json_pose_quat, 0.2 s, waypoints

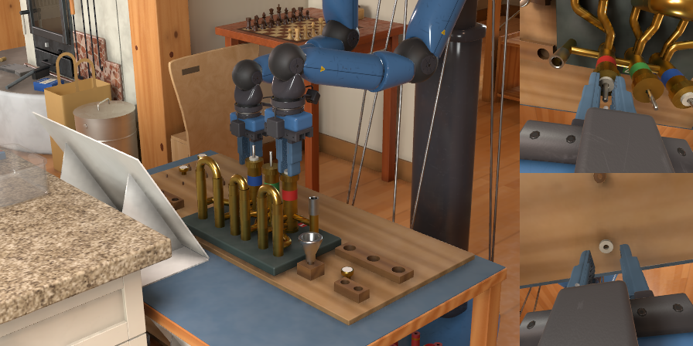R 373 -221 54, 0 0 -100, -1 -100 0, 35. L 548 114 178, 0 0 -100, 1 -100 0, 18. Base. Camera 1668 1336 829, -60 -71 -37, -75 66 -3
{"right": {"position": [0.373, -0.221, 0.054], "rotation": [0.001, 1.000, -0.004, 0.001], "gripper": 0.035}, "left": {"position": [0.548, 0.114, 0.178], "rotation": [0.000, 1.000, 0.005, 0.001], "gripper": 0.018}, "base": [0.000, 0.000, 0.000]}

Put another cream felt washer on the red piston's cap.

{"right": {"position": [0.373, -0.221, 0.036]}, "left": {"position": [0.547, 0.114, 0.178], "gripper": 0.033}}
